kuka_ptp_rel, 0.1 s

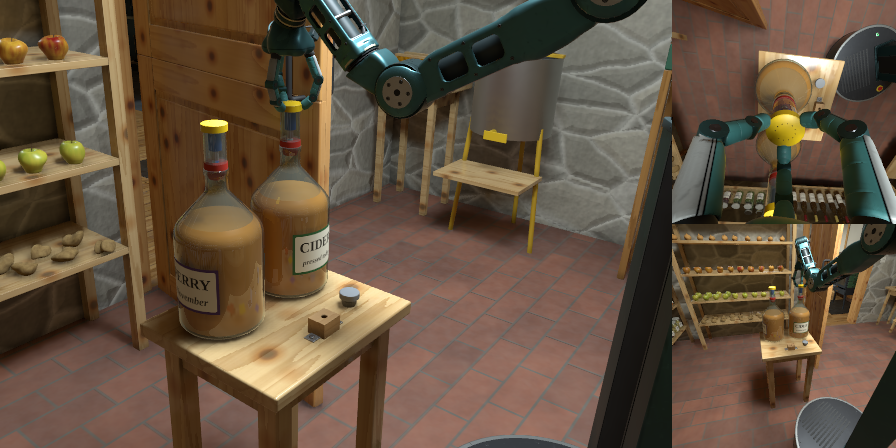R joints 17 52 85 -23 -102 -158, 592 -203 398, -2 -2 -100, -62 78 0, 39, tips 0 -26 151, 26 15 151, -24 14 152. Torso joints 627. Base. Camera 298 989 656, 15 -91 -39, -98 -17 3

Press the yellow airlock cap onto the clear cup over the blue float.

PTP_REL {A1 -0.02, A2 -0.44, A3 -0.55, A4 0.06, A5 0.84, A6 0.37}
GRIP(24.4)
